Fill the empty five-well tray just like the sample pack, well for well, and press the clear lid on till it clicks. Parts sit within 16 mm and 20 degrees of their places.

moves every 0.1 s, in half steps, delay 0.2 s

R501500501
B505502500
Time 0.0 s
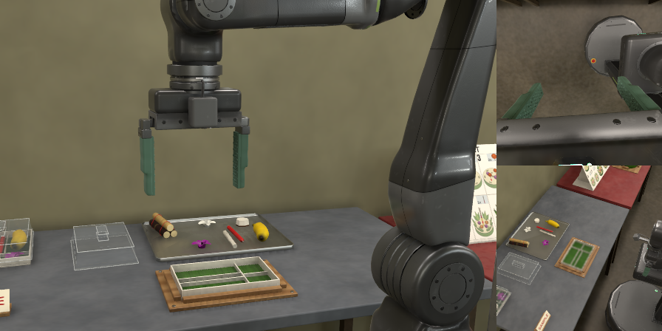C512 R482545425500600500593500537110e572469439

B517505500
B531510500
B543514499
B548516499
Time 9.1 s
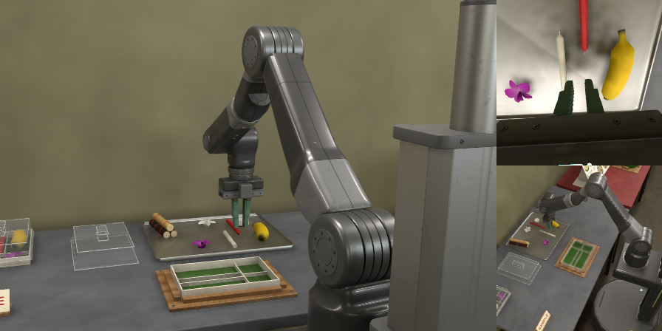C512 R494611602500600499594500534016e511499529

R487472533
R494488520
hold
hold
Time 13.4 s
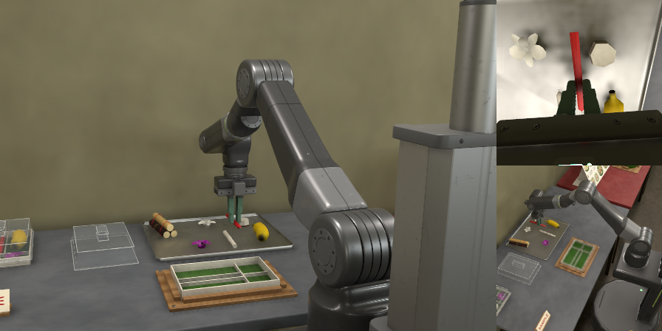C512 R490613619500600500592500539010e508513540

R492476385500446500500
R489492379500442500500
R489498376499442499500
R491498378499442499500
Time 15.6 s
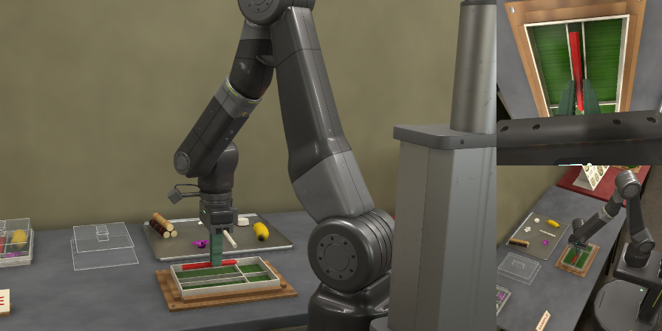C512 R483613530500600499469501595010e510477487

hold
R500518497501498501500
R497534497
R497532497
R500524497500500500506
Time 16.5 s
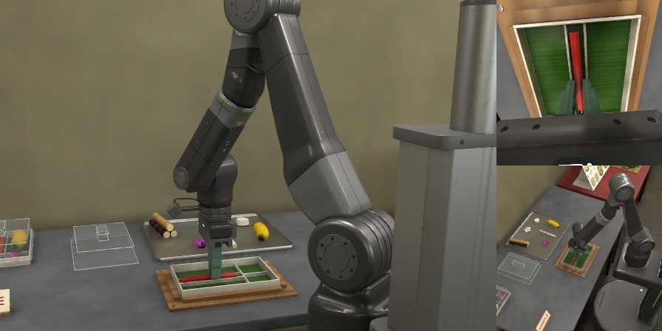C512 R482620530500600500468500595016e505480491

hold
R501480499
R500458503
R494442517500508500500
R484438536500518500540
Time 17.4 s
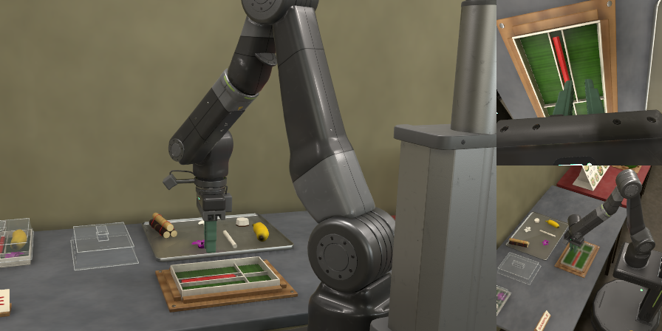C512 R475605545500600500492500600048e509479492

R449494616500554500500
R446494615500552500500
R446496615501552499500
R448496614503554500500
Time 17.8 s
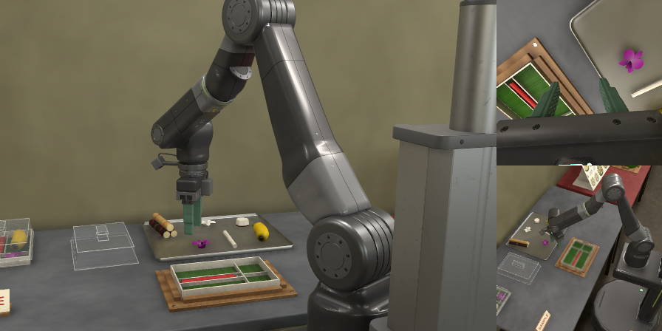C512 R464603568500600499528501596057e500489507

R448494614501554501500
R449492616501554501500
R448494614501552501500
R451494608501550501500
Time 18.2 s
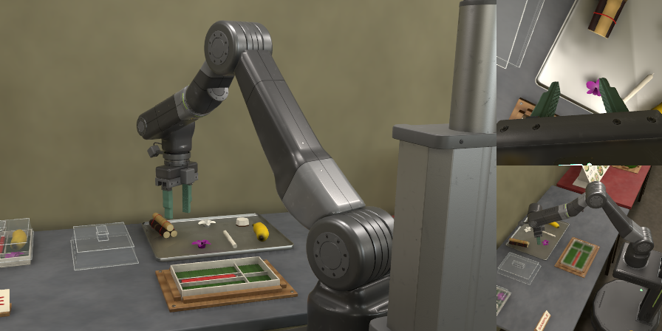C512 R452603594500600499564500577057e491506523

R461494585503540500500
R472496558503526500500
R486496529501514501500
hold
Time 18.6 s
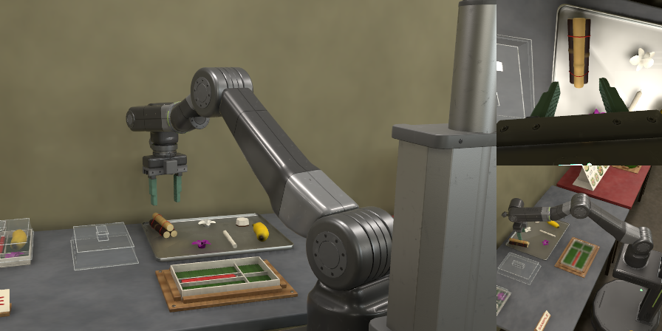C512 R441602616501600500587499549057e484526536

hold
R501496499
R501502499
R500524500
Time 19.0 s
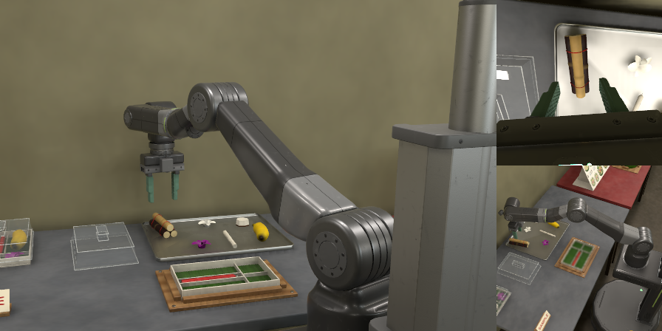C512 R441602618500600500588500547057e484528537

R500548500
R500568500
R501574499501500501500
R501558499
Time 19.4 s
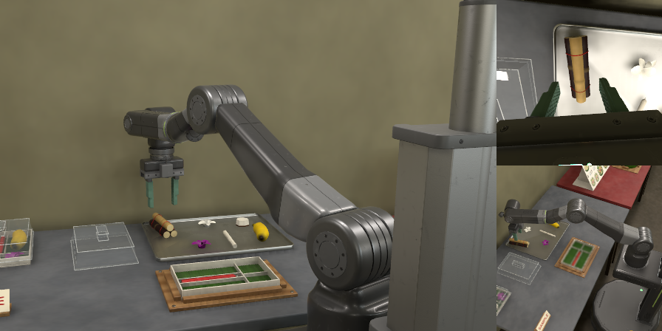C512 R441609618500600500588500547057e483532538

R501536499
R501516499
hold
hold
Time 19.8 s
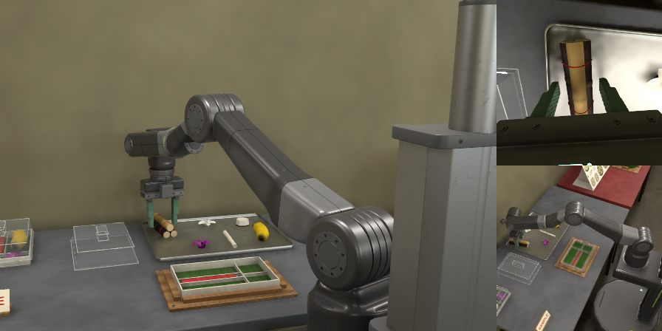C512 R440621618500600500588500547057e482535539

R501498499500500500495
hold
R501498499500500500495
R503498497500500500495
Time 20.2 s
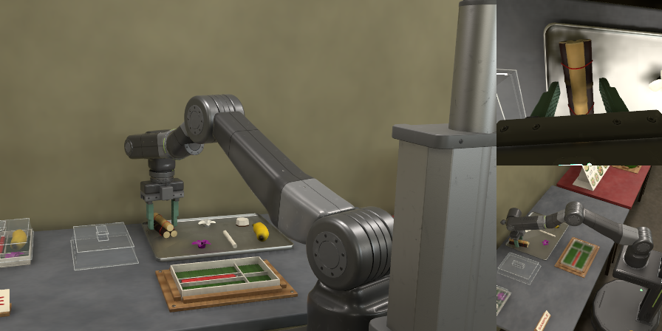C512 R440621618500600500588500547054e482535539

hold
hold
R501498499500500500495
hold
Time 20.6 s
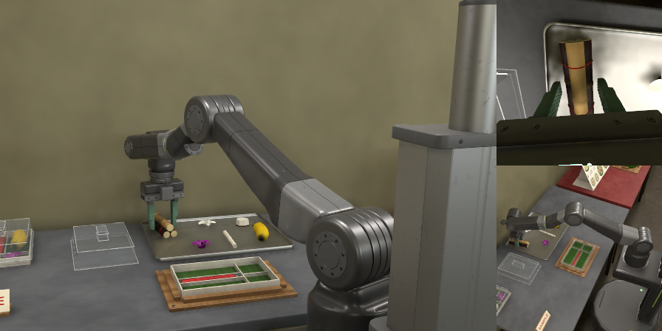C512 R440621618500600500588500547049e482535539

R501498499500500500495
hold
R501498499500500500495
hold
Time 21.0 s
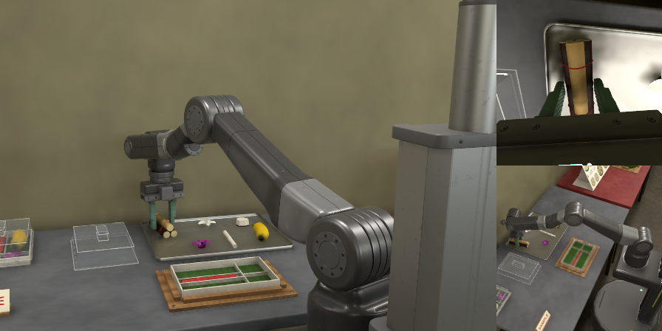C512 R440621618500600500588500547041e482535539

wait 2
R503498500501500501495
R503494500
R503478497500500500504
R503458492500498500500
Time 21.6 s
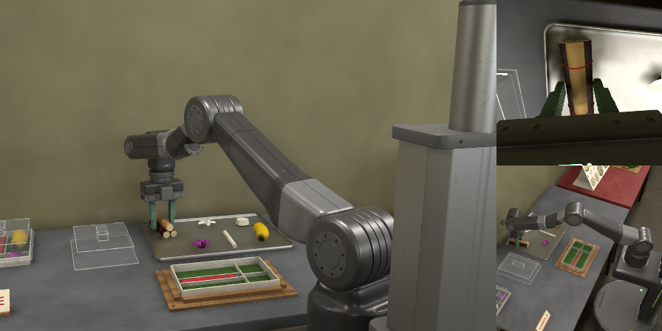C512 R440621618500600500588500547041e482535539

R514440468500488500500
R528436442500476500500
R540450414500464500500
R547474394500458500500
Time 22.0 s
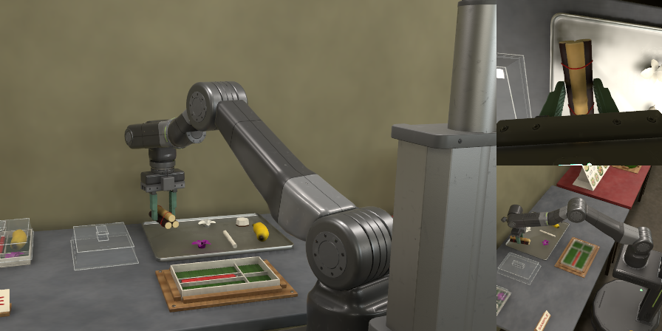C512 R444609609500600501581500558041e485521533

R548490387500456500500
R548496387499454499500
R550498389499454499500
R550498389499456499500
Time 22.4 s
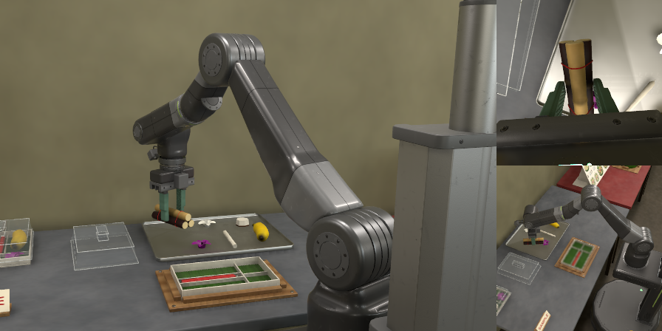C512 R455607584499600501556500583041e493500518

R550498389499456499500
R548498387499454499500
R550496389500454500500
R550496389499456501500
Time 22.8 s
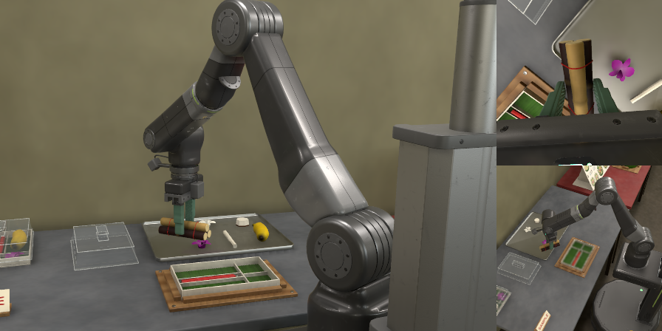C512 R466607560500600501524499597041e500487503

R550498389497456500500
R550500389499456499500
R548502390500456500500
R544504397500458500500
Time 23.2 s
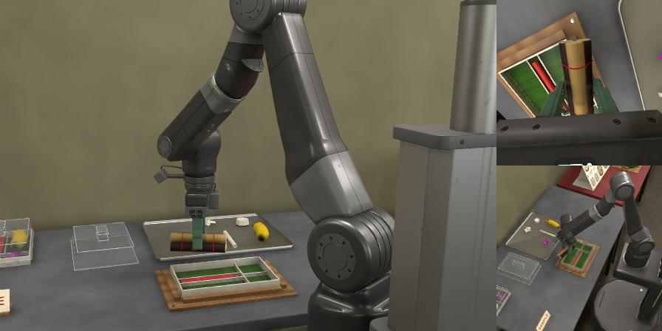C512 R476607535500600500490500599041e509478489

R533512423499470499500
R522518453497482500500
R511514479497490500500
hold
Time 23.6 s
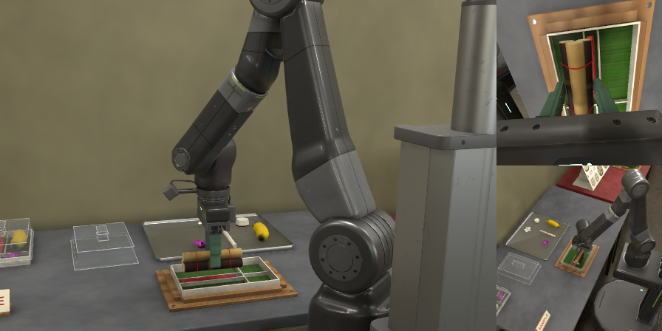C512 R482610521500600500471500596041e514474480

hold
hold
R501516499
R501532499501502501500
